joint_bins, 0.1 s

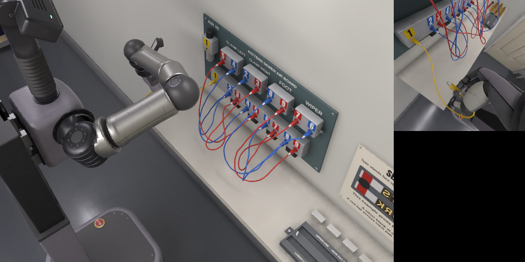R joints 112 22 75 116 92 87 11, 417 34 200, 30 43 -85, 0 -89 -45, 0, tips 15 29 91, 15 46 92, 5 38 52, -9 36 46. Torso joints 769. Base. Camera -103 -914 1269, 36 52 -77, 80 -60 -4

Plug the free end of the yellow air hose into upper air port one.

129 126 129 112 131 130 114 0 128 129 127 128 127 127 128 128 128 128 128 128 128 128 128 128
